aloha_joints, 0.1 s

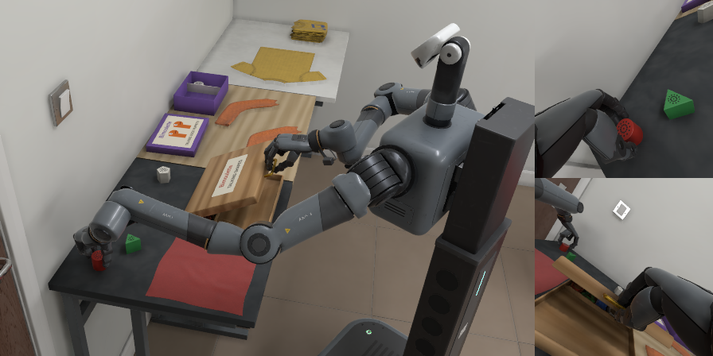R joints 62 38 -82 131 0 -76 85, 447 117 161, 39 22 -89, 78 44 45, 3, tips 17 35 124, 24 53 125, 6 55 124, -13 41 65. L joints 30 48 13 56 52 -67 -26, 617 615 36, 2 -2 -100, -100 1 -2, 43, tips 16 -17 124, 26 -77 125, 6 -75 124, -13 -42 58. Torso joints 586. Base. Camera -396 1210 1102, 50 -64 -58, -76 -65 5
[0.523, 0.832, 0.221, 0.971, 0.899, -1.164, -0.458, 0.45, 0.016, -0.017, 0.124, 0.026, -0.077, 0.125, 0.006, -0.075, 0.124, -0.013, -0.042, 0.058, 1.074, 0.664, -1.437, 2.294, -0.004, -1.334, 1.486, 0.03, 0.017, 0.035, 0.124, 0.024, 0.053, 0.125, 0.006, 0.055, 0.124, -0.013, 0.041, 0.065, 0.586, 0.000, 0.000, 0.000]

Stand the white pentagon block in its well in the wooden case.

[0.523, 0.832, 0.221, 0.971, 0.899, -1.164, -0.458, 0.48, 0.017, -0.015, 0.124, 0.026, -0.078, 0.125, 0.006, -0.077, 0.124, -0.013, -0.041, 0.064, 1.075, 0.664, -1.436, 2.294, -0.003, -1.334, 1.486, 0.01, 0.017, 0.036, 0.123, 0.024, 0.052, 0.124, 0.006, 0.054, 0.124, -0.013, 0.041, 0.065, 0.586, 0.000, 0.000, 0.000]
